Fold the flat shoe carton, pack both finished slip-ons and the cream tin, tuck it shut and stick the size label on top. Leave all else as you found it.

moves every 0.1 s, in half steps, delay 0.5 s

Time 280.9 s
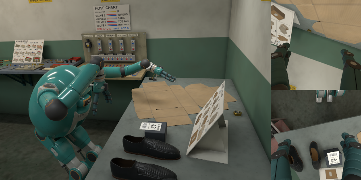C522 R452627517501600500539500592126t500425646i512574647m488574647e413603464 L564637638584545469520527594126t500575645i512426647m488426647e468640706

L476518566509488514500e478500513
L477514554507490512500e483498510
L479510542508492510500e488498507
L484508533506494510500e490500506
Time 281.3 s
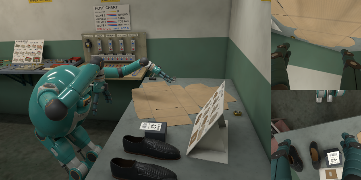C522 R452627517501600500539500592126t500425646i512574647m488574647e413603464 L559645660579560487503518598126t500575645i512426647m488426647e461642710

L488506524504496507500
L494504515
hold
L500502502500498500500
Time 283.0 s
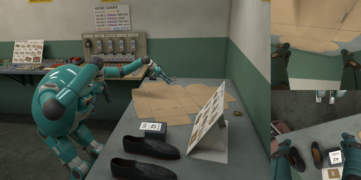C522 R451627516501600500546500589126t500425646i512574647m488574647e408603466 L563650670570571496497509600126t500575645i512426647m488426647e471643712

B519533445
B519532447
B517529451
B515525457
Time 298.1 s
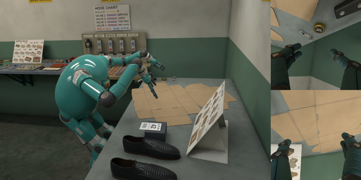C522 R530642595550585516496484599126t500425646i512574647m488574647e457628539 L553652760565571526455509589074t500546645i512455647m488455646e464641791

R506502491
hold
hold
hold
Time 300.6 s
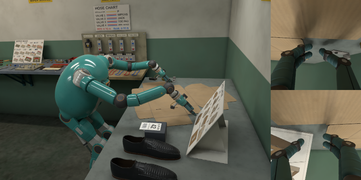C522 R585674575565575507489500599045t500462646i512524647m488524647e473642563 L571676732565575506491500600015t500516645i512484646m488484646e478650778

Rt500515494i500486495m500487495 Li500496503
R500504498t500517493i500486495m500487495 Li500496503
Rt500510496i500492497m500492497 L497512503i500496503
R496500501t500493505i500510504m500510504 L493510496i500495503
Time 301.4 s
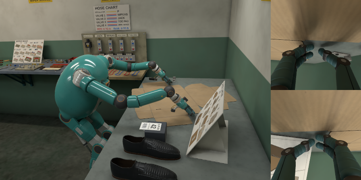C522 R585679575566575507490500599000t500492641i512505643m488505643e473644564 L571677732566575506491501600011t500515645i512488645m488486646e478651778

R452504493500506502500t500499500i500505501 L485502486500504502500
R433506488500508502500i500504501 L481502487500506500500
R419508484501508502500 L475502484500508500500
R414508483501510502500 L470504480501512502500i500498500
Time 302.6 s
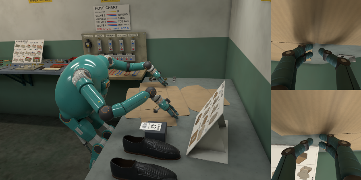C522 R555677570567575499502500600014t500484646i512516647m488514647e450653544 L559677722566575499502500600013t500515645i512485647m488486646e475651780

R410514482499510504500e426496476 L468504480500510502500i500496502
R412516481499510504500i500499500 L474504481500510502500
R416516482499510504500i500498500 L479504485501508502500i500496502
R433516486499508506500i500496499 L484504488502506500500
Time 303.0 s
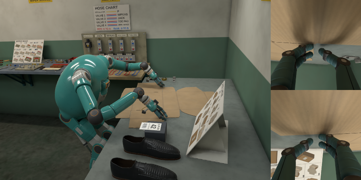C522 R534677566566575493511500599013t500484646i512515647m488514647e431653534 L551677716566575492513500599013t500515645i512486646m488486646e472651783

R453516489499506506500i500494499 L488504491
R476510490i500493499 L496500499500502502500
R492506492i500492498 L505496505i500499500
R499506494i500491498 L507494504i500501500
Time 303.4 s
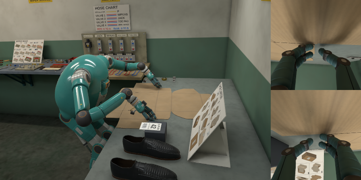C522 R518677563566574489518499598015t500484646i512518648m488514647e419651530 L546677713565575487520501598013t500515645i512485646m488486646e471651784

R499506496i500490497 L504496501
R499504498498500501500i500492498 Li500503499
Ri500493498
Ri500494498 L500498500
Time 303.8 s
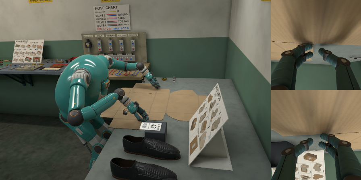C522 R508677561565575486523498597016t500484646i512520648m488514647e410648527 L543677711564575484523501597015t500515645i512482648m488486646e470650784

R500492498e500480498 L500488498e501482502
R500474498498500500500i500497498e499452494 L500470498500500498500e503454505
R502454499i500502500e499434494 L500454500e502434509
R500444500i500505501e501428494 L500444500e502426507
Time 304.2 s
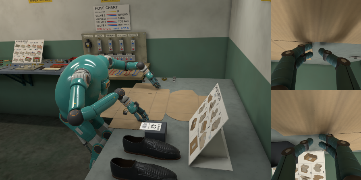C522 R508677561564575485523499597013t500484646i512514647m488514647e411648527 L544676711564575485523501597014t500515645i512483648m488486646e470650784

R500444500i500505502e499430496 L502444499500502500500e499430504
R500450500500500498500e496436499 L500450498e495436503
R500456500e496442501 L498458500500500500500e493442502
R500462500e497448503 L500464502e492446500
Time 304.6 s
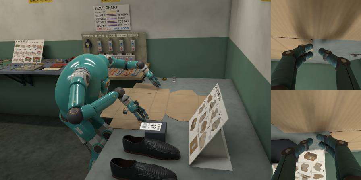C522 R508674561564575485523500597010t500484646i512509645m488514647e411643527 L544672711565575485523500597013t500515645i512485647m488486646e471645785

R500476500501500502500e496458507 L498478501500500502500e490456498
R498496500501500504500e496472507 L498496500499500504500e491470496
R498508501e497488503 L498508500e497486497
hold
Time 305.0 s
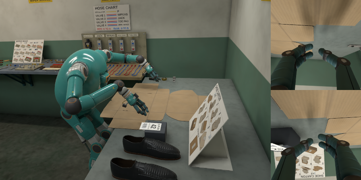C522 R508662561565574484523500597013t500484646i512514646m488514647e410628526 L544660711565575485523500597013t500515645i512485647m488486646e471629786

R500500500
hold
hold
B495501500
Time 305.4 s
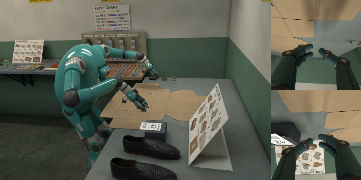C522 R508656561564575485523500597013t500484646i512514647m488514647e409618527 L544654711564575485523500597013t500515645i512485647m488486646e469619785

B482503499
B467505499
B457507499
B456507498
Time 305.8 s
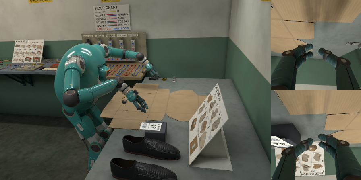C522 R508657561564575485523500597013t500484646i512514647m488514647e409618527 L544656711564575485523500597013t500515645i512485647m488486646e469619786

B466505498
B483503499
hold
hold
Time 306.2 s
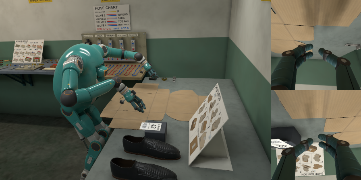C522 R502658563564576485523500597013t500484646i512514647m488514647e402618530 L538656714564576485523500597013t500515645i512485647m488486646e462619788

hold
hold
hold
hold
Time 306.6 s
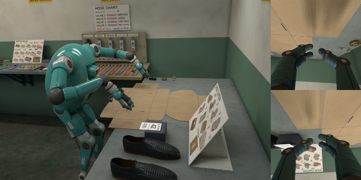C522 R486657569564575484524500597013t500484646i512514647m488514647e388618535 L522655719564575484524500597013t500515645i512485647m488486646e449619794

hold
hold
hold
R501500521500490502500t500496500i500504500m500504500 L491500504494504509500t500502500i500499500m500498500
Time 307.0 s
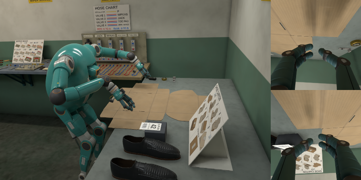C522 R487657568564575484524500597013t500484646i512514647m488514647e388618535 L524655719564575484524500597013t500515645i512485647m488486646e450619793

R505502547497478505500 L480500505486508517500t500505500i500496500m500496500
R509504572496466507500t500490500i500510500m500510500 L469500511477512527500t500506500i500494500m500494500
R513504592496456509500t500497500i500503500m500503500 L457500514469514536500t500504500i500496500m500496500
R512504602493450511500t500491500i500510500m500510500 L451498517463516542500t500508500i500492500m500491500
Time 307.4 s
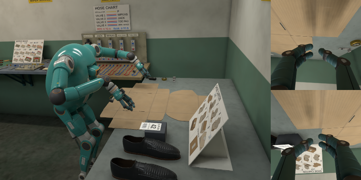C522 R487657568564575484524500597013t500484646i512514647m488514647e388618535 L524656719564575484524500597013t500515645i512485647m488486646e449619793

R513506608493446513500t500497500i500503500m500503500 L446498518460518546500t500504500i500496500m500496500e459482523
R514506611493446513500t500489500i500511500m500511500 L442502519460518546500t500511500i500489500m500489500
R516506613493446513500t500497500i500503500m500503500 L434510519458516545500t500503500i500496500m500496500
R516506611495446513500t500491500i500510500m500510500 L419518521457508543500t500510500i500490500m500489500
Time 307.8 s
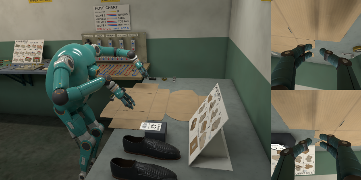C522 R488658578563577493508502600022t500480646i512519647m488519647e393619536 L519656720553580473528514595020t500519645i512482647m488482646e446614797

R517504609495446511500t500498500i500503500m500503500 L406526524459500540500t500503500i500497500m500497500
R514506611493446511500t500490500i500511500m500511500 L397536524466492531500t500511500i500489500m500489500
R516506611493446511500t500497500i500503500m500503500 L401546519474486522500t500503500i500497500m500497500
R516506613493446513500t500490500i500510500m500510500 L422560506484486515500t500510500i500489500m500489500
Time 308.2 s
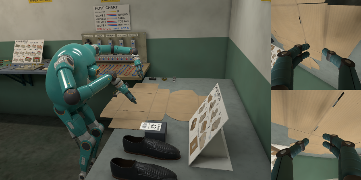C522 R492659605552584514463507593041t500470646i512528647m488528647e413623545 L505656724516579441528554580038t500528646i512473647m488473646e434611804

R516506613493446513500t500497500i500503500m500503500 L450572494491490510500t500508500e450534494
R517512607495448511500t500489500i500511500m500511500 L476562488
R517520599496454509500t500497500i500504500m500503500 L492544490
R513536575496466507500t500489499i500511499m500511499 L498522493500500500500
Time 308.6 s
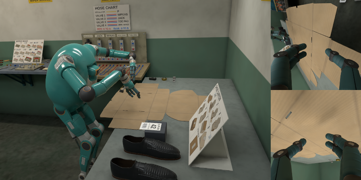C522 R495661627537589527432506573051t500465646i512534647m488534647e428623554 L486661728499563422511577562050t500534646i512467647m488467646e419618807

R506552543497480503500t500484499i500516499m500516499
R502552519500490500500t500476500i500522500m500522500
R501544504t500479501i500523500m500523500
R502534499t500485500
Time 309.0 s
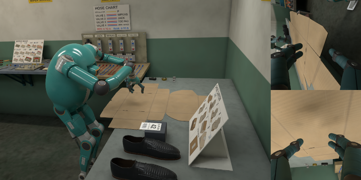C522 R498663652515593534408500540067t500457646i512541647m488542647e445622574 L474675727500556417500583556070t500544646i512457647m488457647e406626806

R500526500t500494499
R500520500t500497499
R500518500t500499499
R499516498
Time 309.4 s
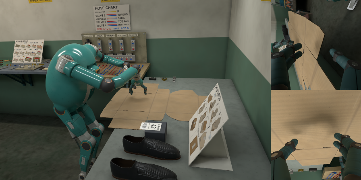C522 R500673664505594534402497522102t500440646i512559647m488559647e450625586 L473678726500556417500583556072t500545646i512456647m488456646e406628805

R499516498
hold
Ri500498501
hold
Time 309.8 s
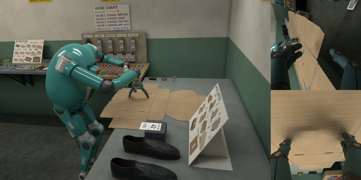C522 R500679664505594534402498522126t500425646i512575646m488574647e449627587 L474678726500556417500583556072t500545646i512456647m488456646e406628805

Rt500501501
hold
Ri500497501 L504498501
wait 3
L495500478
Ri500496501 L489498454498502500500
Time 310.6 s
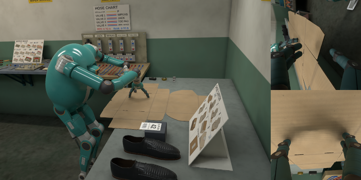C522 R500679664506594535402498522126t500425645i512575646m488574647e449628587 L473678726500556417500583556072t500545646i512456647m488456646e406628805

L483484444496516499500
L482466446498534501500
Rt500502501i500496502 L489448462500548502500
L494432476500554500500
L497424468502538499500e577474490
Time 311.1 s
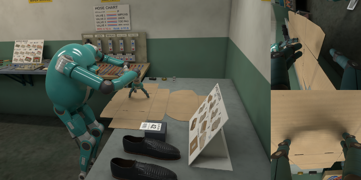C522 R500679664506594534402498522126t500424645i512575646m488574647e449628587 L473678723500556417500583556072t500545646i512456647m488456646e407629805

Ri500495503 L498426450504518499500m500501500e564472491
L491442428507512498500t500494500i500504500m500505500
Ri500494502 L486466414512514495500t500487499i500509499m500510500
Rt500502500 L485492410516512492500t500480497i500515498m500514498
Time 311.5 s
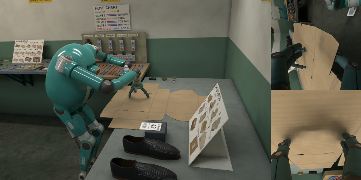C522 R500679664506594534402498522126t500424645i512575646m488574647e449628587 L469669713477555420515584553072t500546646i512456647m488456646e423628802

L484518412521506491500t500489498i500508499m500507499
Ri500494502 L485540416524502487500t500492499i500508499m500507499
L491556426524500487500t500494500i500506500m500507500
L498568442521498489500t500493500i500507500m500507500
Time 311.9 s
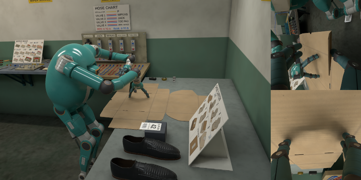C522 R500679664506594534402498522126t500425646i512575647m488574647e449627587 L466655701466559427526580554069t500544646i512458647m488459646e438625798

Ri500493503 L501574453519498488500t500493499i500507499m500507499
Rt500503502 L504564468514500491500t500492499i500508499m500508499
L504544483510500494500t500492499i500508499m500508499
L504524493t500493499i500507499m500508499
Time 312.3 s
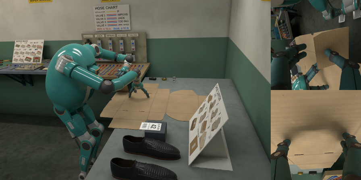C522 R500679664506594534402498522126t500424645i512575646m488574647e449627587 L463659684467572439534569564045t500531644i512469646m488469645e451628788

Ri500493503 L502508499500500500500t500498501i500505500
L500484510490504506500t500511505i500496502m500495502
Rt500504501i500492503 L499460522481506510500t500518506i500491503m500491503
L500438541472506514500t500518505i500492502
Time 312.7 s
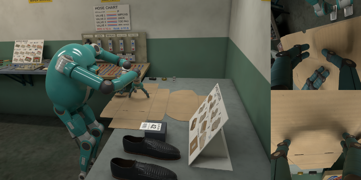C522 R500679664506594535402498522126t500424645i512575646m488574647e449628587 L463674674474583450539556573027t500521643i512477645m488477645e459636775

L501428556465502518500t500513502m500495501
L500442568461484517500t500515500i500492500m500492500e416452593
Rt500504502 L499462578461468515500t500508500i500497500m500497500e394426604
Ri500491503 L498474578465462518500t500505499i500491500m500492500e392418589
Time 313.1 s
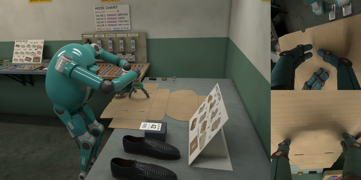C522 R500679664506594535402498522126t500424645i512575647m488574647e449628587 L463674675472581449539559571020t500518644i512481645m488481645e457635778

L496484569468462521500t500502499i500490500m500490500e394444563
L492490560473462526500t500499499i500492500m500492500
L479506544481468543500t500507500i500488500m500488500
Ri500491503 L468520523488478557500t500502500i500495500m500495500
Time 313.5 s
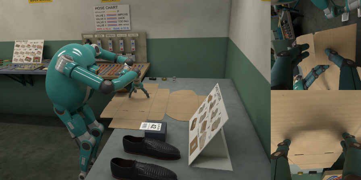C522 R500679664506594535402498522126t500424645i512575646m488574647e449627587 L463660687468561428527579555047t500537647i512472647m488472647e440624797

L465526493492486558500t500510500i500489500m500489500e484520498
Rt500505502i500491503 L467524467496490550500
L480514456499496531500
Ri500490503 L492504459
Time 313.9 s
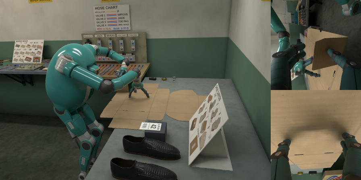C522 R500679664506594535402498522126t500424645i512575646m488574647e449627587 L461657701482538409497592540059t500539646i512463647m488464647e419617807

L500500475
hold
hold
Rt500506502
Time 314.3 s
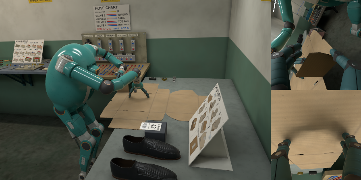C522 R500679664505594535402498522126t500424645i512575646m488574647e449627587 L454661699479527406460585533076t500547646i512454647m488454647e418621806

L500500500
Ri500489504
L511498498
L528496494498500500500
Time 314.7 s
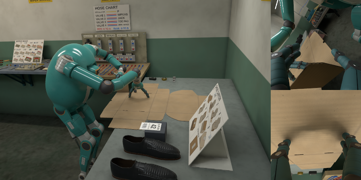C522 R500679664506594534402498522126t500424645i512575646m488574647e449627587 L453661693478526406456584533081t500550646i512451647m488452647e421624805

L537484493496500501500
Ri500488504 L532466493495498503500
L534460496496498509500e525488498
L543464494498496518500e531494493
L551468494498494524500e526510488
Rt500507503 L555472495500494527500e523522483
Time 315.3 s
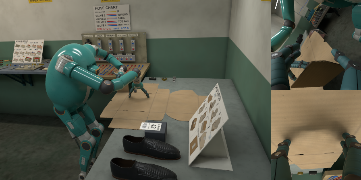C522 R500679664506594534402498522126t500424645i512575646m488574647e449627587 L455661693478526406457584533081t500550646i512451647m488452647e422625804

Ri500489504 L555476493499494529500t500497500e526528479
L558480491499494529500t500496500e530522478
L558486491501496529500e535520476
L560492490501496529500t500496500e534526471
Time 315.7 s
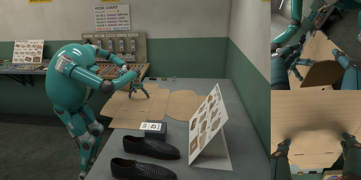C522 R500679664506594534402498522126t500424645i512575646m488574647e449628587 L462653691478521405449581530083t500552646i512451647m488452647e427624803

Ri500490504 L561498488499496529500e535528467
L559502486499496529500e535526467
L559508486501496529500e534530463
L559512486501496529500e532530461
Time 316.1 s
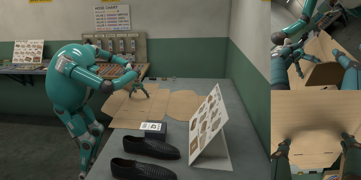C522 R500679664505594535402497522126t500425646i512573647m488574647e449627587 L473647690478517404431567527083t500552645i512451647m488452647e433628799

L557518485502496527500e534520463
Rt500506502i500491503 L555524487504496528500e535512465
L550524488504496526500e531512466
L542524488503498521500e523520464
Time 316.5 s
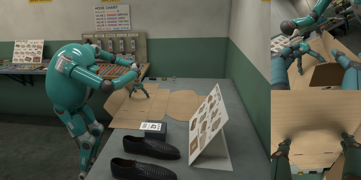C522 R500679664505594535402497522126t500425646i512573647m488574647e449627587 L485645687477512403417549526081t500550645i512451647m488452647e440633792

Ri500491502 L538508489503498513500t500499501e520516470
L537484491t500500501e524500479
L551464500500500500500e536484480
L576458517e548474471
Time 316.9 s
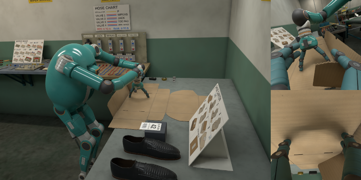C522 R500679664505594535402497522126t500425646i512573647m488574647e449627587 L496648684477509403407528524080t500549645i512451647m488452647e448637784

Ri500492503 L592466535502498492500t500501500m500499500e551466467
Rt500506502 L596482554505496479500e546462472
Rt500505502 L589500567509492461500t500502500i500499500e534464486
L578512570515488446500m500499500
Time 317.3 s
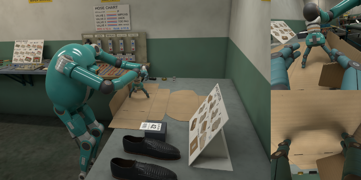C522 R500679664505594535402498522126t500425645i512573647m488574647e449627587 L506647682478509403404517524080t500549646i512451647m488452647e456638777

L568516568519486439500t500502500i500498500m500498500
L563518563520488435500
L563524552522490435500t500502500i500498500m500498500
L564530542524494436500
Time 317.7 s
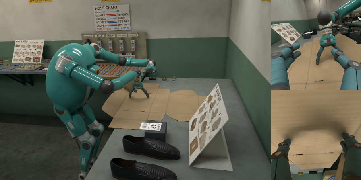C522 R500679664506594535402498522126t500425646i512574646m488574647e449627587 L526641691481514403407528522081t500549646i512451647m488451647e466630771

L564538526528498437500t500503500i500497500m500498500
Ri500492503 L566546508531502440500m500498500
L563556495534506444500t500503499i500497499m500497499
L557566485532506452500e524500463
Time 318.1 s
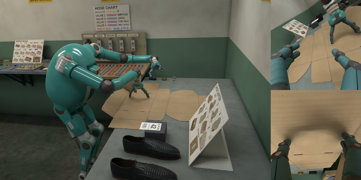C522 R500679664506594535402498522126t500425646i512574647m488574647e449627587 L541645705500531405427565521085t500551646i512450647m488450647e466627773

Rt500504502 L542566481525504465500i500499500m500498500
L520554484513502482500
Ri500493503 L507536489
Rt500504501
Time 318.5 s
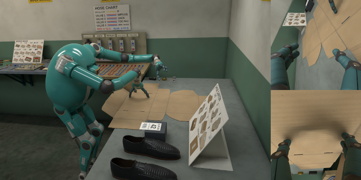C522 R500679664506594535402498522126t500425646i512573647m488574647e449627587 L554652710517544412459585534089t500554646i512448647m488448647e469626769

L502504499
hold
Rt500503501
hold
